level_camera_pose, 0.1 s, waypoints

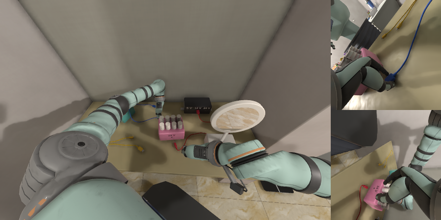R 74 412 172, 7 87 50, -99 0 13, 18, tips 12 18 105, 13 60 105, 5 37 63. L -72 573 469, 6 100 0, 6 0 100, 10, tips 13 -24 105, 12 -58 106, 6 -37 62. Base. Head 35 42. Camera 1386, -5 73 68, 100 6 0
R519603293507587550401500513018t500500500i500500500m500500500 L482643367506600500506500600010t500500500i500500500m500500500 B500500500 E500500

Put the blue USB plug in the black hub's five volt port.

R518603293507586550401500513018 L482644368506600500505500600000t500495499i501509498m500500499
